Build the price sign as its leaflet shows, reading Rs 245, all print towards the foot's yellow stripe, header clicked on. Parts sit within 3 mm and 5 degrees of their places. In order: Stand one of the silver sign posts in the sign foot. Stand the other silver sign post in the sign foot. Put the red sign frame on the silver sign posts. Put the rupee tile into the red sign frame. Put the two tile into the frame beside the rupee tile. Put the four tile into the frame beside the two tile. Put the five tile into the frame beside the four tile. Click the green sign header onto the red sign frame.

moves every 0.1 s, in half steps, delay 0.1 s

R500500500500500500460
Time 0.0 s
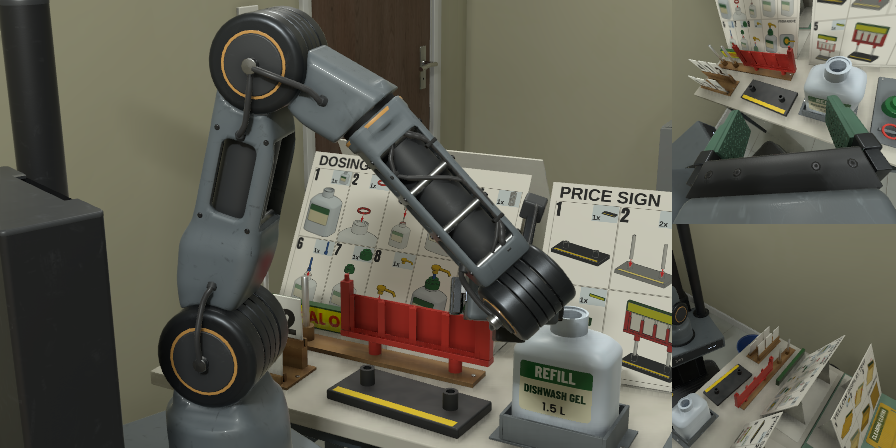C517 R542610521504540591599507493094e479534495

R493496514500500500460
R482490534500500500460
R468490557495498498460
R456498578487496495460
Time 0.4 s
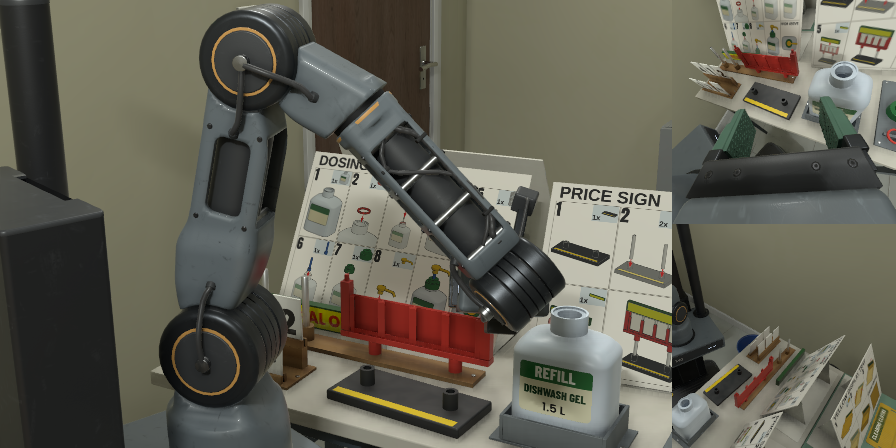C517 R539609528503542591600506493071e473533497

R450506590482494495465
R447510593478490494500
R448514592477490493500
R448514590477490493500
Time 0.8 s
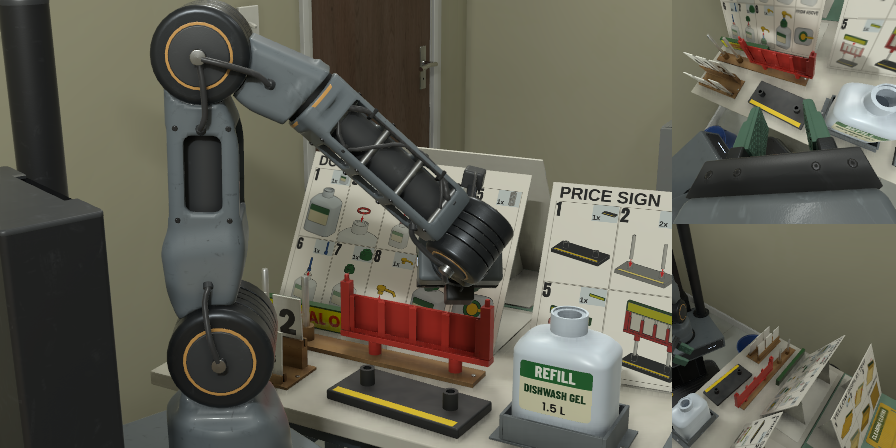C517 R528611548500555583600501499036e460533499

R448514590478490494500
R448516590478490494500
R448518592478490494500
R448518590478488494500
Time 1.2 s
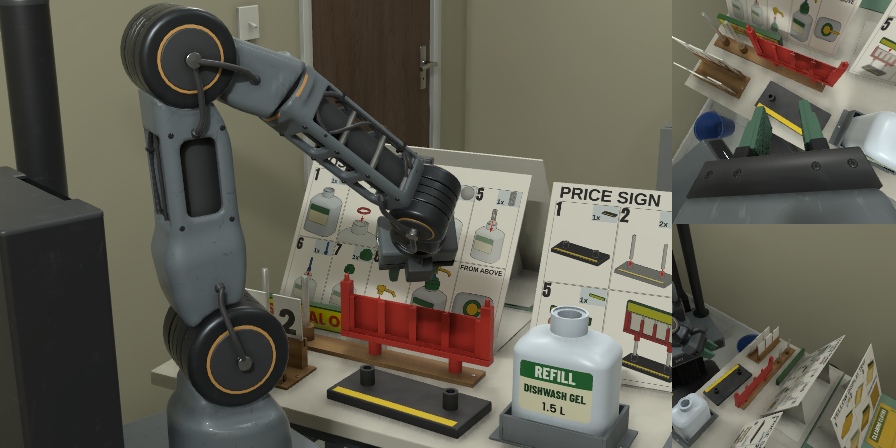C517 R516615568497569573600497507036e457533496

R450518590478488494500
R450518591478488494500
R448518592479488496500
R448520592477486497500
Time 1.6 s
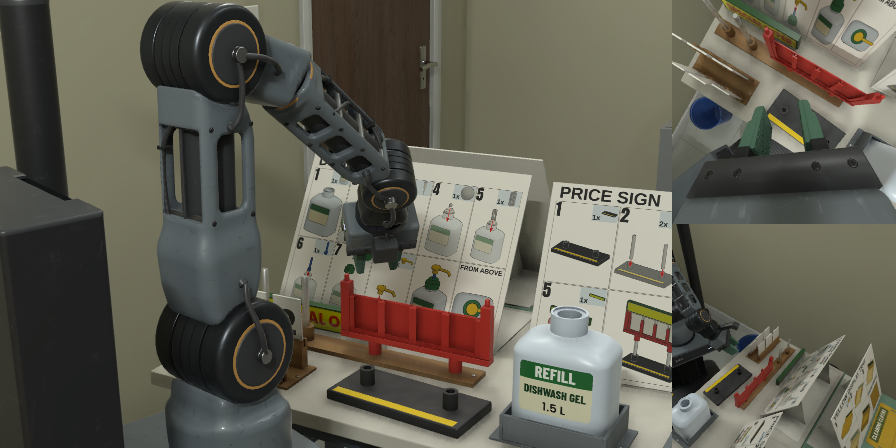C517 R505619587494580559599496516036e465533501

R450520591477486497500
R448522592480488498500
R448524592480488498500
R450526591480486498500
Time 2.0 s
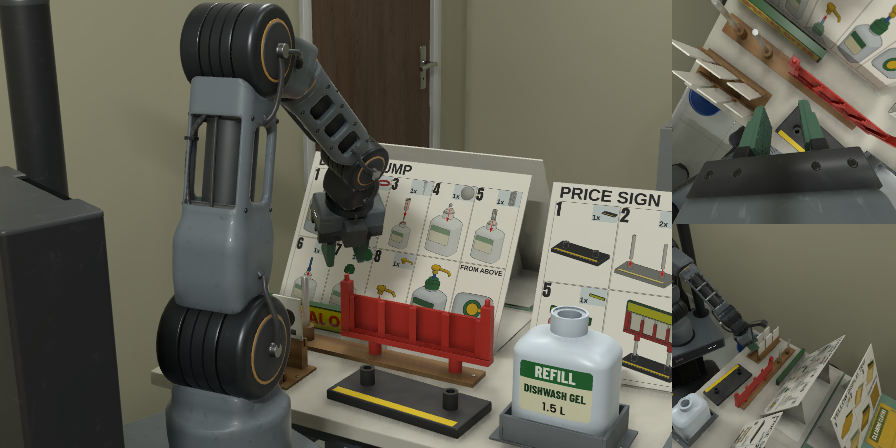C517 R496623605491588547597497525036e470534513

R453528588481488497500
R454530585485490500500
R464528568491494500500
R478528544
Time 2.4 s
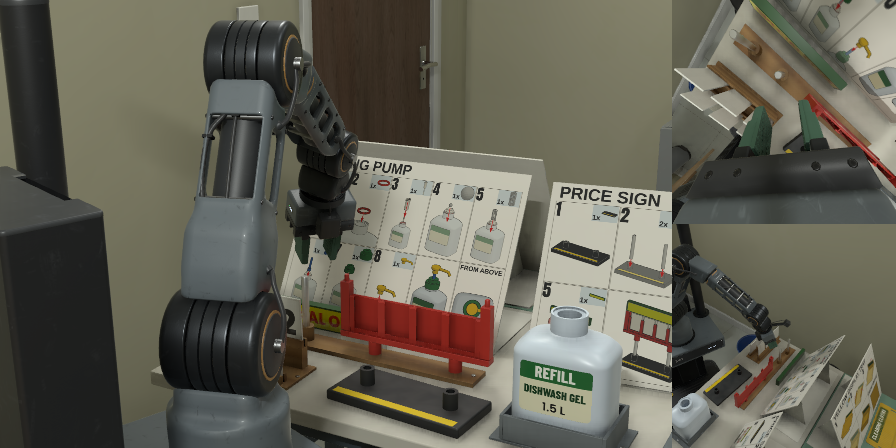C517 R485630625488594533594500534036e472542535

R490520522
R498512510
hold
hold
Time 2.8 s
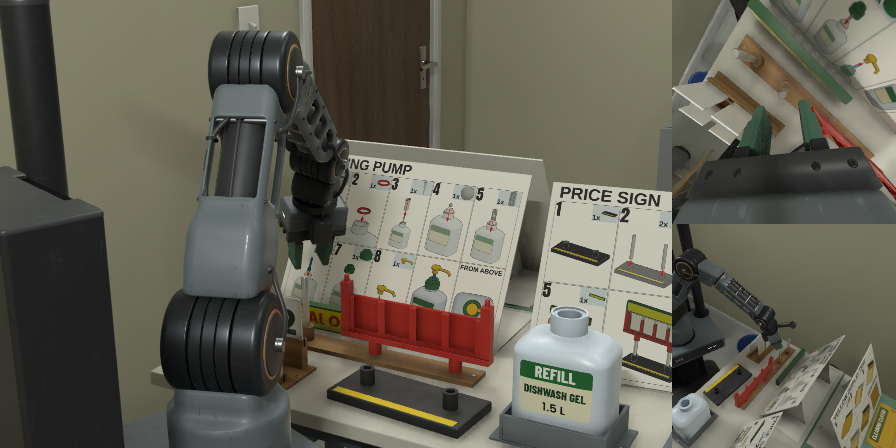C517 R483633628488594533594500534036e472544539

hold
R497522508
R492546517498498501500
R490560522
R491560524
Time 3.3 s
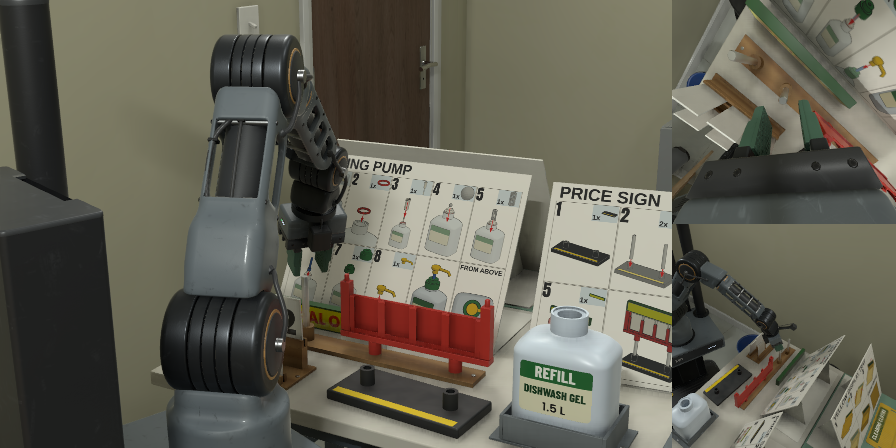C517 R482639630488594532594500535036e473548545

R495548518
R497534512500500500464
R498516505
R498508501
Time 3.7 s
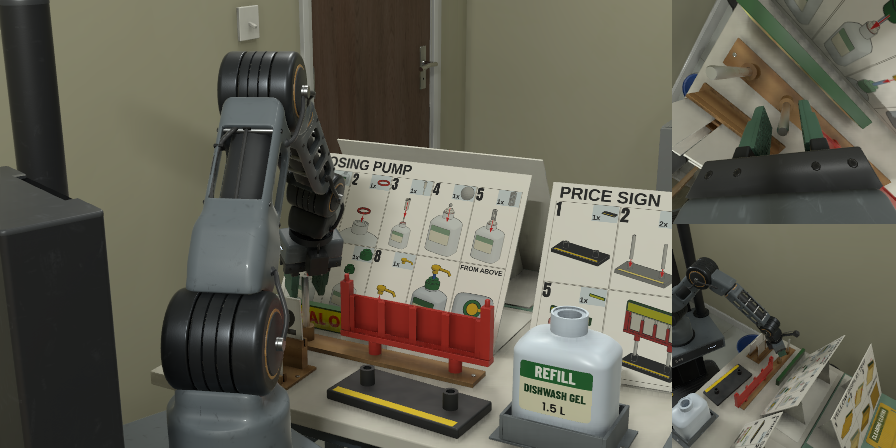C517 R481648633488594532594500535036e473551549

R498502501
hold
hold
hold
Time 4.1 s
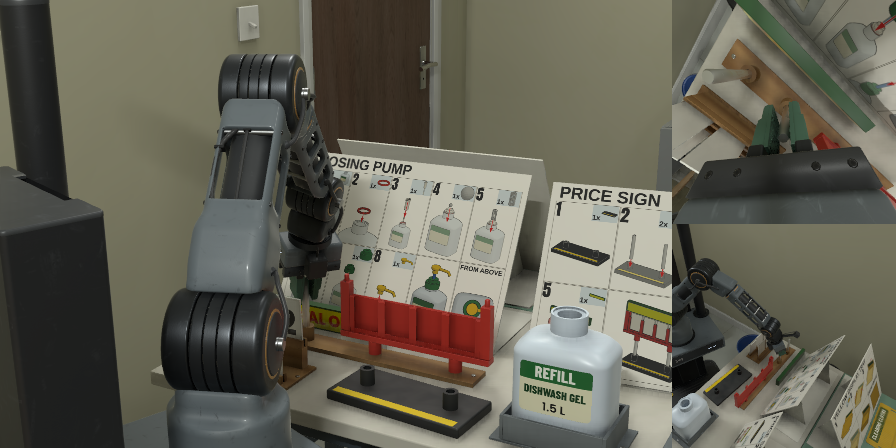C517 R481649634488594532594500535012e473552550

hold
hold
R500480500
R500458500
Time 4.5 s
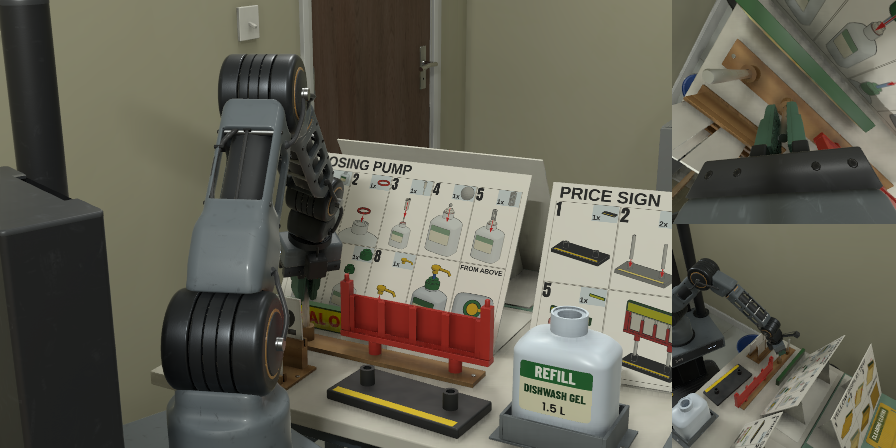C517 R481648634488594532594500535011e473551549

R501442497
R503432497498502501500
R509416490498508501500
R515406480498514501500
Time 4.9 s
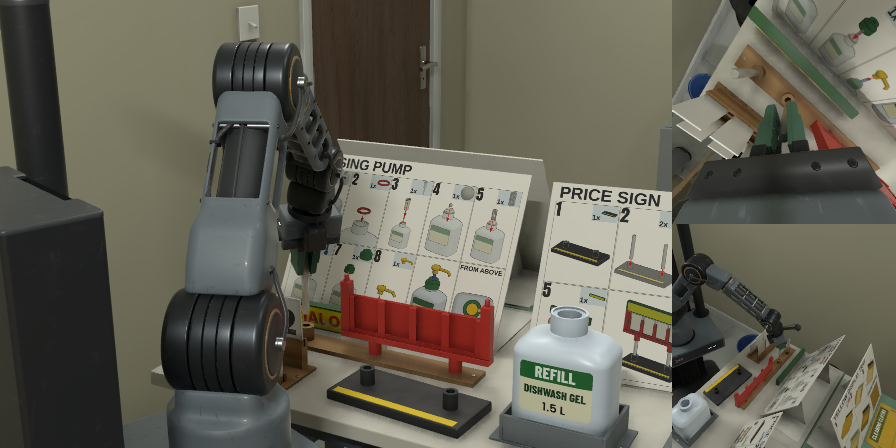C517 R482633633488594532595501532011e472546543

R528408464497518499500
R540420452497520499500
R551440436497522499500
R557460425498522501500
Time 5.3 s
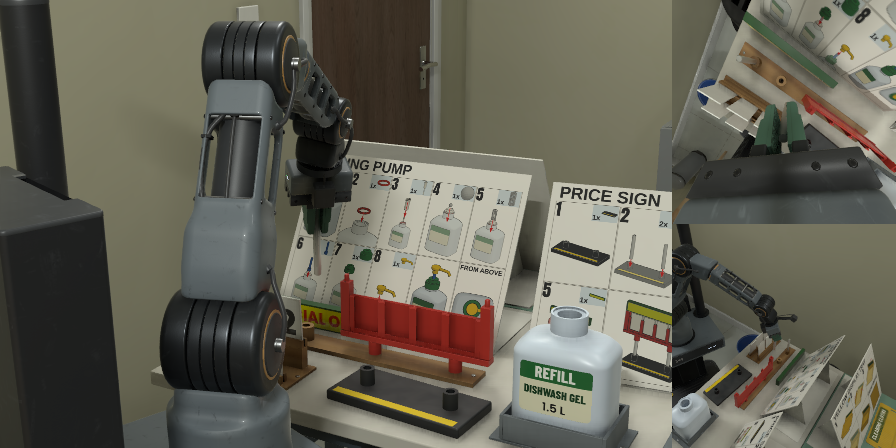C517 R489616623493594532598501518011e472539529

R563480420500522500500
R566496417499522498500
R566510417499522498500
R564520417497522499500
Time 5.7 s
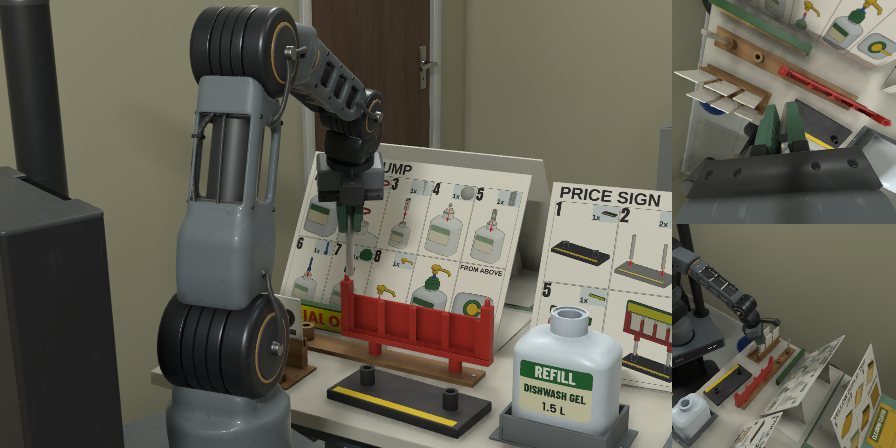C517 R503614605499594533600501501011e471535516

R563528420499522498500
R563534420500522500500
R562540421500522500500
R562544421500522500500
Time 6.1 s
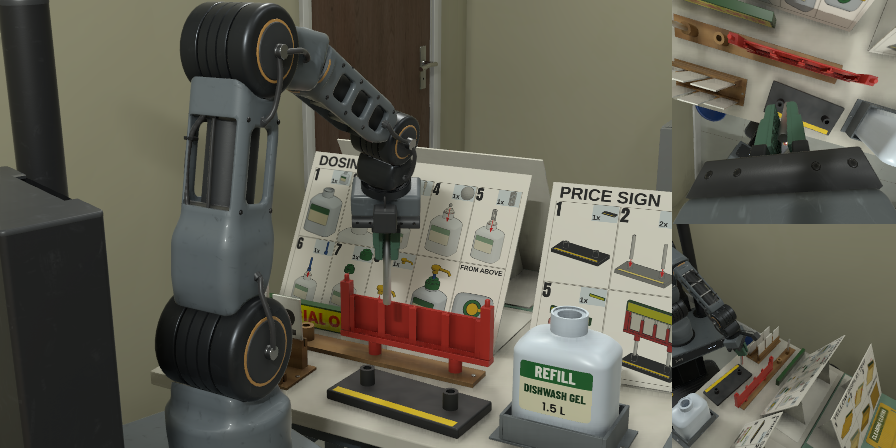C517 R517620588504594533599501485011e471534510

R561548424501522497500
R559552426501522497500
R553556431500518500500
R547558438500514500500
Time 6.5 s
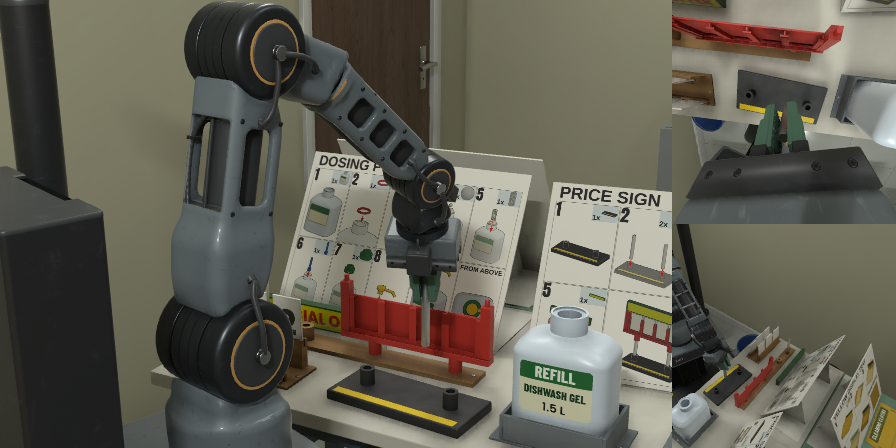C517 R529631572509594533596501470011e473534509

R534550457
R518538477499504498500
R509522490
R503510497
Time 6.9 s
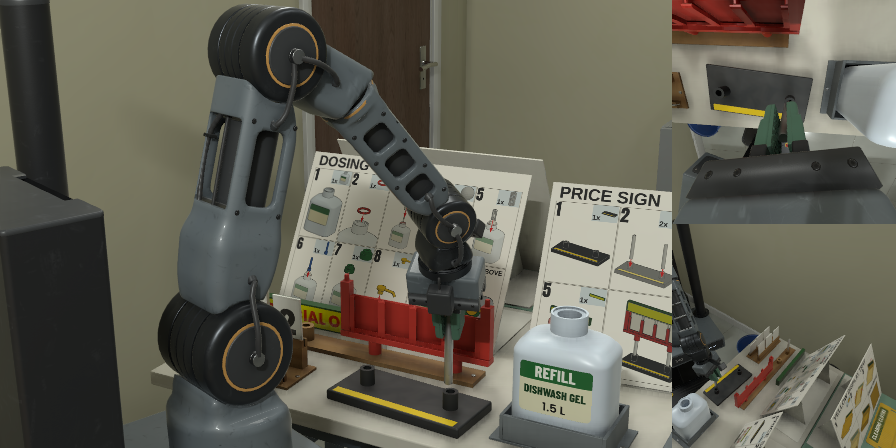C517 R534639565511594532594500466011e478535511

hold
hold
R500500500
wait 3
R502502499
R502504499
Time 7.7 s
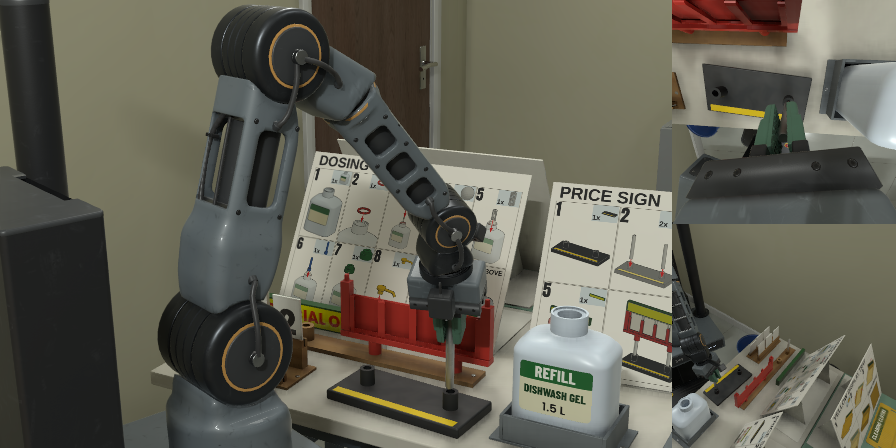C517 R534640565511594532594500467011e478535511

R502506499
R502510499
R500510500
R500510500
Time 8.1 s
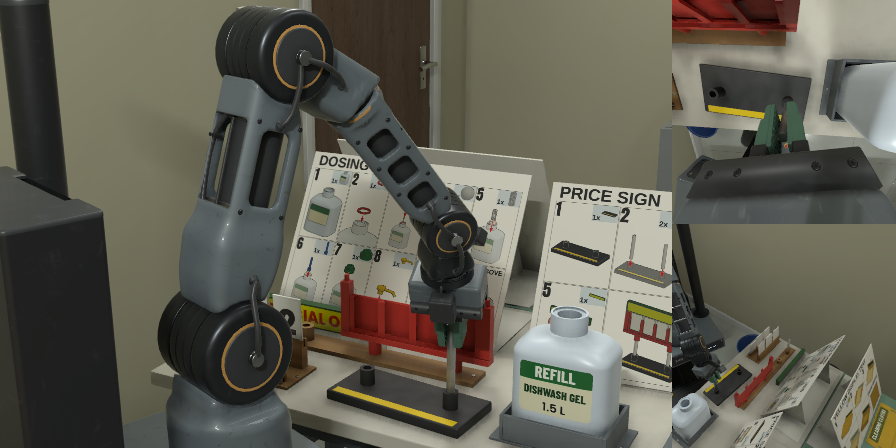C517 R534641565511594532594500466011e479535512

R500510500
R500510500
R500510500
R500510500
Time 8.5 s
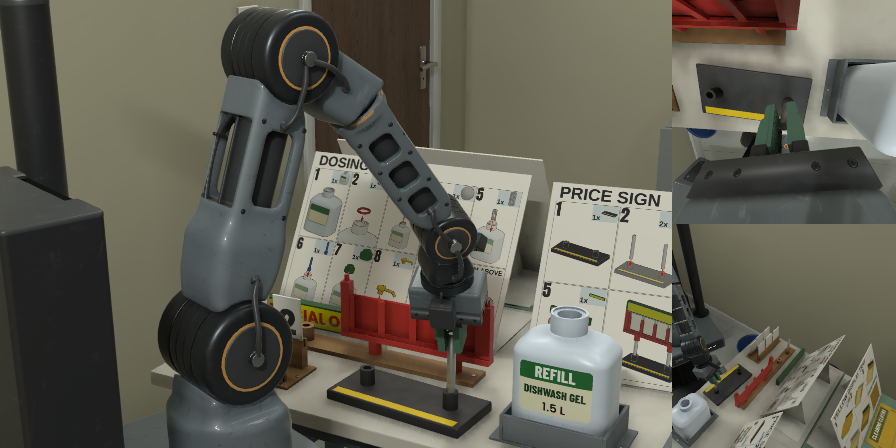C517 R534643565511594532594500466011e481536513

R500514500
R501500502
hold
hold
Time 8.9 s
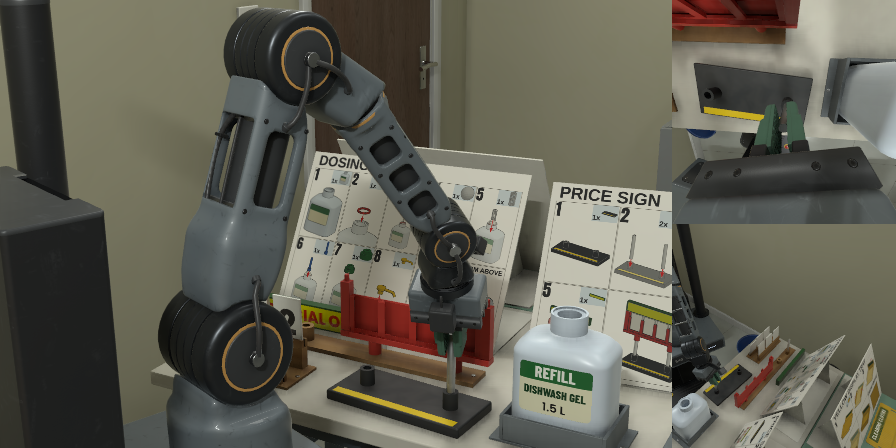C517 R534644565511594532594500466011e481536513

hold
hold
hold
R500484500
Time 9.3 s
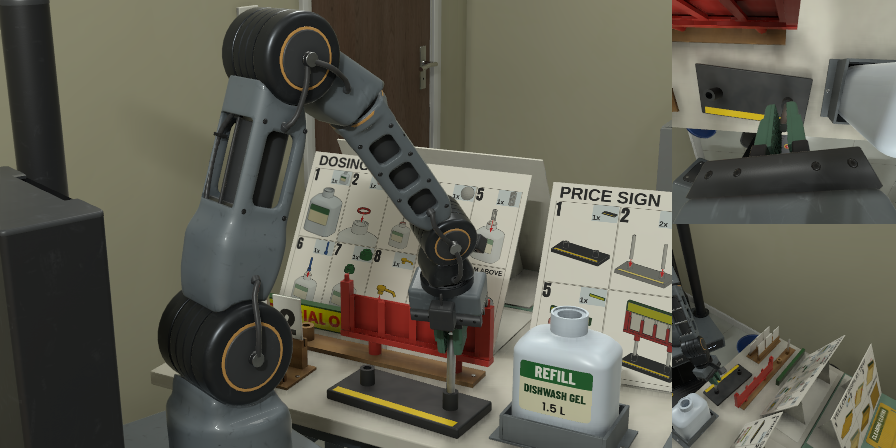C517 R534644565511594532594500466011e481536513

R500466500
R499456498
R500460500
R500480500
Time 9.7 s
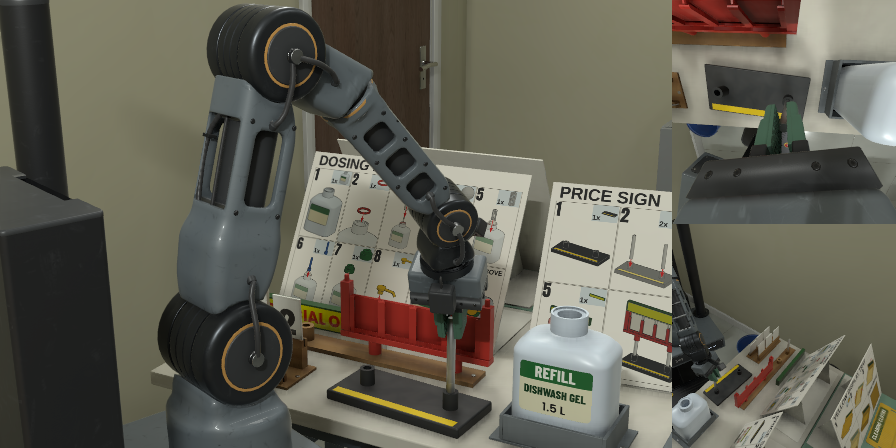C517 R534636565511594532594500466011e476534509

R501504502
R500520500
R500524500
R500518500
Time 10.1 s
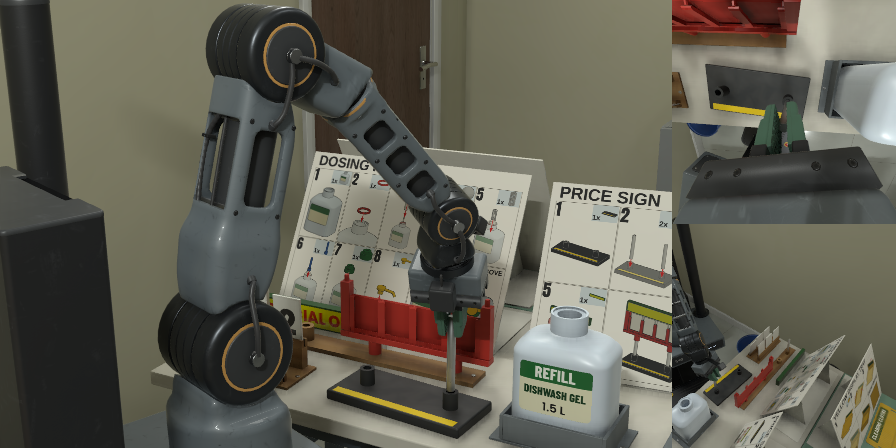C517 R534638565511594532594500466011e478535510

hold
R500502500
hold
hold
R500476500502500499500
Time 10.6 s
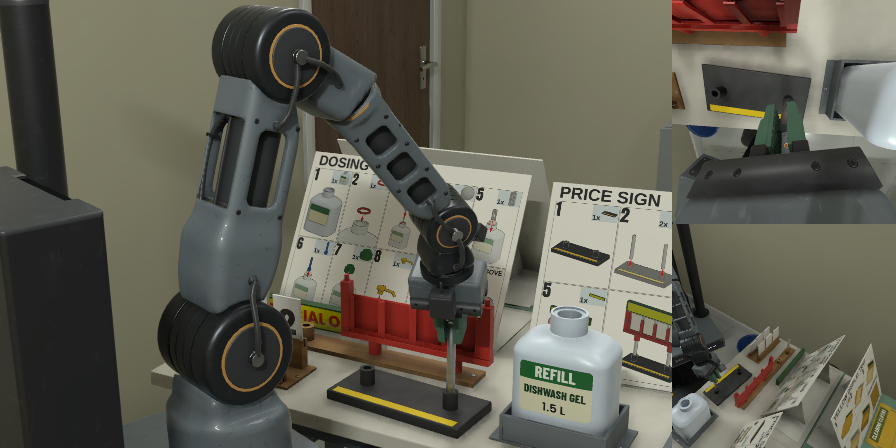C517 R534640565511594532594500467011e478535511

R499456498504500498500
R498460496504500498500
R498480496504500500500
R501506497
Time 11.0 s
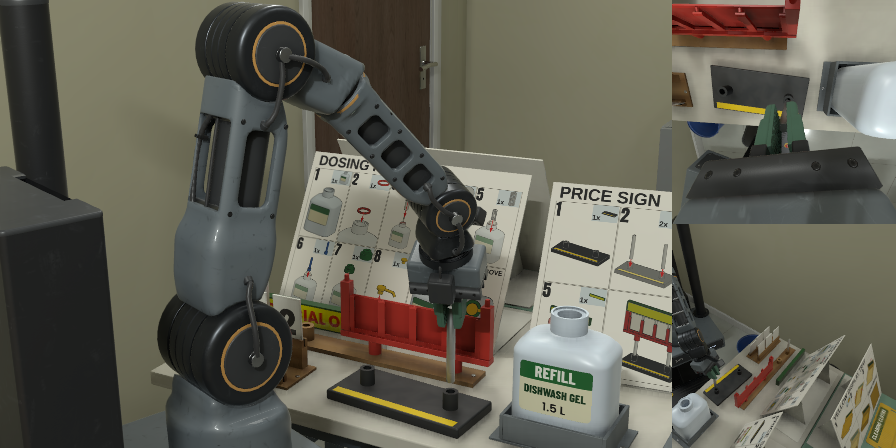C517 R534633565512593535594500467011e474534507

R499522498502500499500
R500522500
R500510500
hold
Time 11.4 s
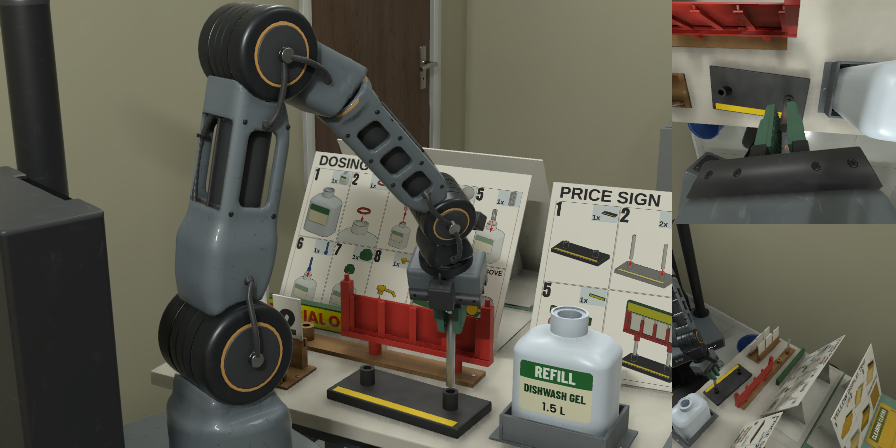C517 R534636565512593536594501466011e475534508

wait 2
R500502500
R500504500
R500508500
R500510500
